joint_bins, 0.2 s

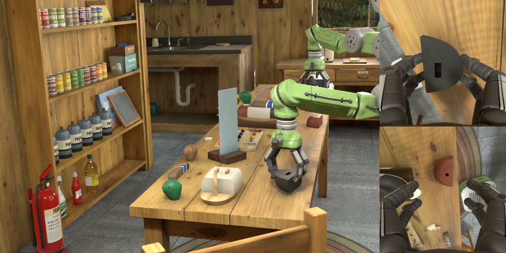R joints 60 -2 82 19 138 123 -87, 320 -607 969, 0 0 -100, -97 26 0, 79, tips 19 -48 147, 18 48 147, -18 47 147, -18 -48 147. L joints 8 -10 39 73 135 127 -80, 469 250 851, 0 0 -100, 89 -45 0, 55, tips 19 35 146, 18 -36 146, -18 -36 146, -18 35 146. Torso joints 784. Base. Camera 508 1769 1375, 16 -96 -23, -99 -16 -4

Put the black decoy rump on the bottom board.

128 128 128 128 128 128 128 161 128 128 128 128 128 128 128 128 128 128 128 128 128 123 125 143 139 120 150 81 128 128 128 128 128 128 128 128 128 128 128 128 128 128 128 128
